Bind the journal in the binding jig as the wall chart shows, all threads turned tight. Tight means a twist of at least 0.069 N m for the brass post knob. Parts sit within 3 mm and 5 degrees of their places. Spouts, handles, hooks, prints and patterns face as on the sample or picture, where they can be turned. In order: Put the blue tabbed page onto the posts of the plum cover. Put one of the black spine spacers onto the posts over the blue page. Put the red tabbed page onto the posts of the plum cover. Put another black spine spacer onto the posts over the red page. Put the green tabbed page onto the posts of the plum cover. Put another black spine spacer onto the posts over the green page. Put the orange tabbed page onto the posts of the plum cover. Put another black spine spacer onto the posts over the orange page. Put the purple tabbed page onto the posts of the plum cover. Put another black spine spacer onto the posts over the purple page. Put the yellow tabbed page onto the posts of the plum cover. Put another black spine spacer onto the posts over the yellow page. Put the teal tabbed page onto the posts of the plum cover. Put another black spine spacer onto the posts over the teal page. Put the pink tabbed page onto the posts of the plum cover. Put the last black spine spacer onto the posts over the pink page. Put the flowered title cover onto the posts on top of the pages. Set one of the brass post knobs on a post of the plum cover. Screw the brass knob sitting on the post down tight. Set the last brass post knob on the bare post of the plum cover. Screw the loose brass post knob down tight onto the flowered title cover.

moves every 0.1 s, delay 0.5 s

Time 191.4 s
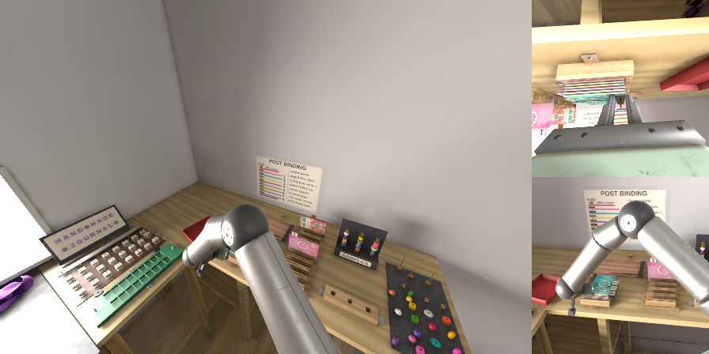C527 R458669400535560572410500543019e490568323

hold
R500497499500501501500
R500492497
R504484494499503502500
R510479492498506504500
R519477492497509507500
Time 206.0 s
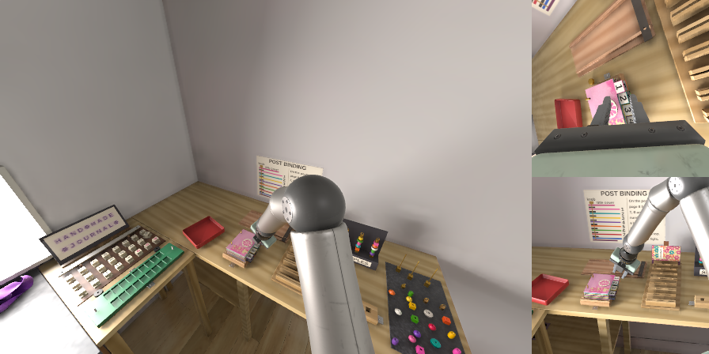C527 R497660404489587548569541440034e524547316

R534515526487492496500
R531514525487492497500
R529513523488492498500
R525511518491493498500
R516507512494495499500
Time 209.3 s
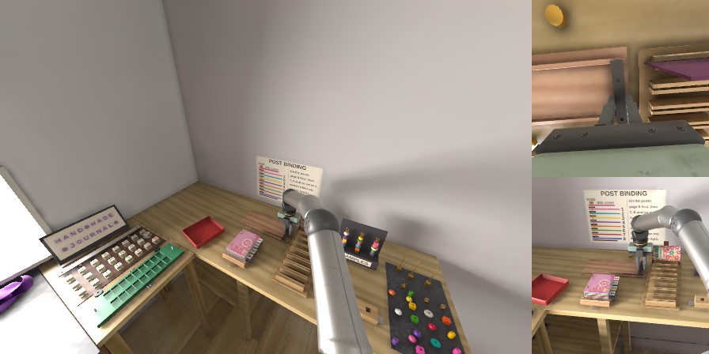C527 R530679433500600500588500453019e541590348

R461487487499500500500
R460488487
R458490486
R458491486
R457492486
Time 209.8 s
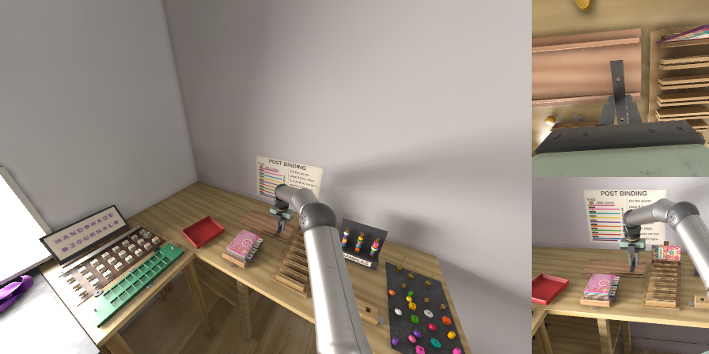C527 R515669429500600500588500453019e535582345

R457494486
R456497485
R455498486
R456500487
R461502488
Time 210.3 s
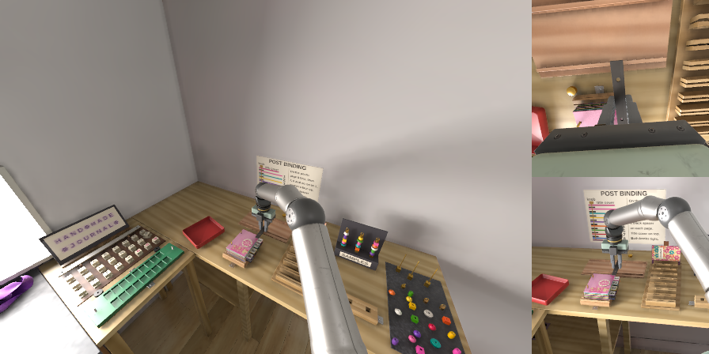C527 R492664421500600499588500453019e524576342

R472503492501500500500
R482502495
R492501498
hold
R500500500
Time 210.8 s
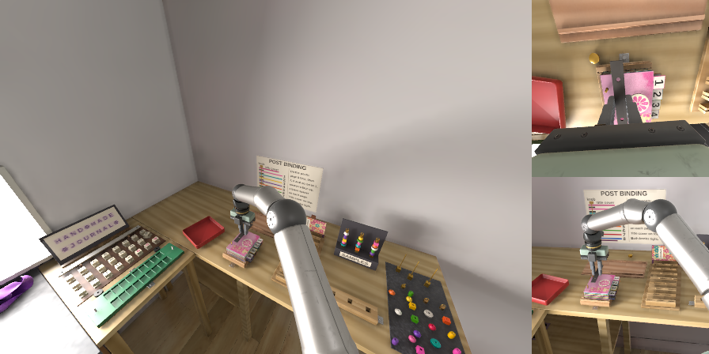C527 R469663413500600499588500453019e511576339

hold
hold
hold
R500501500
R500503500
R500506500
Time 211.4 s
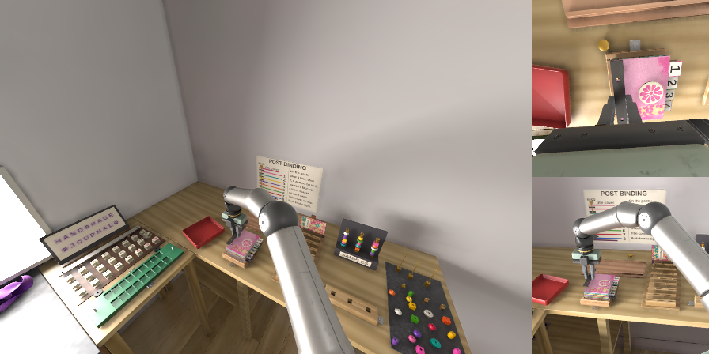C527 R464664412500600500588500453019e509577339

R500508500
R500509500
R500509500
R500508500
R500506500
R500504500
R500502500500500500511
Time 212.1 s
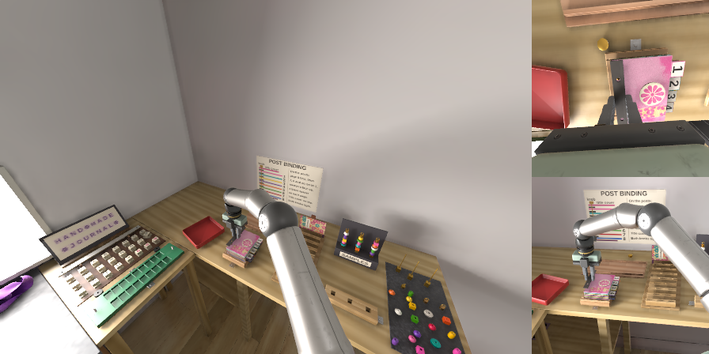C527 R464667412500600500588500453019e508578339

hold
hold
hold
hold
hold
